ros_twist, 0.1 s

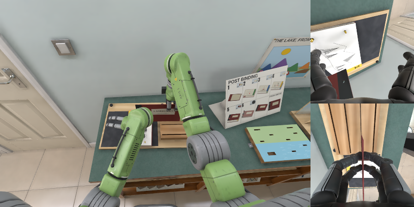R 562 -93 213, -1 0 -100, -100 0 1, 0, tips 18 -5 145, 18 7 146, -18 7 146, -18 -5 146. L 506 137 112, 35 36 -86, 13 90 43, 126, tips 18 97 130, 18 -97 132, -18 -97 132, -18 98 132. Base. Camera 110 -2 796, 63 -2 -78, -2 -100 0

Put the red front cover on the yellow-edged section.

right_twist: {linear: {x: 0.003, y: 0.242, z: 0.022}, angular: {x: 0.00, y: 0.00, z: 0.00}}
right_gripper: {position: 0.000}
right_thumb: {thumb_x: 0.000, thumb_y: 0.000, thumb_z: 0.000}
right_index: {index_x: 0.000, index_y: 0.000, index_z: 0.000}
right_middle: {middle_x: 0.000, middle_y: 0.000, middle_z: 0.000}
right_ring: {ring_x: 0.000, ring_y: 0.000, ring_z: 0.000}
left_twist: {linear: {x: -0.022, y: 0.040, z: 0.077}, angular: {x: 0.67, y: -0.55, z: -0.37}}
left_gripper: {position: 0.126}
left_thumb: {thumb_x: 0.000, thumb_y: 0.000, thumb_z: 0.000}
left_index: {index_x: 0.000, index_y: 0.000, index_z: 0.000}
left_middle: {middle_x: 0.000, middle_y: 0.000, middle_z: 0.000}
left_ring: {ring_x: 0.000, ring_y: 0.000, ring_z: 0.000}
cmd_vel: {linear: {x: 0.000, y: 0.000}, angular: {z: 0.00}}
